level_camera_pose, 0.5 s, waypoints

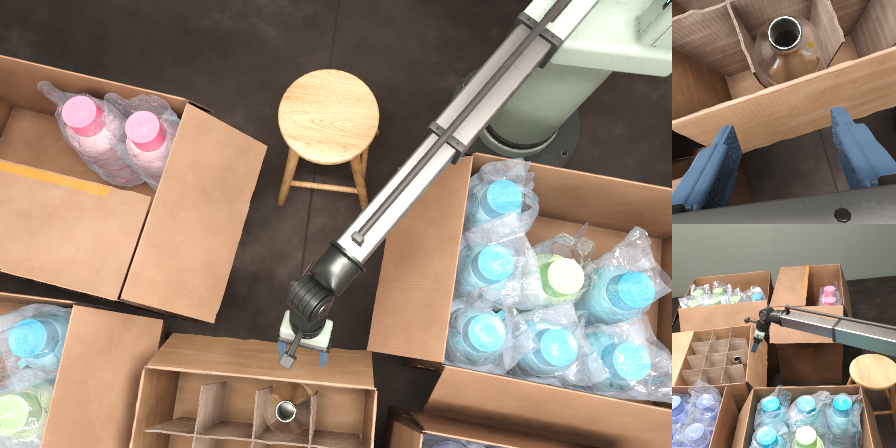R -57 1212 20, -10 90 -43, -97 1 23, 74. Camera 1955, 1 97 24, 100 -1 0
R486803255490590457403501523074

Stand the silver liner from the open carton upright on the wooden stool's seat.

R473805229486592462406500533074
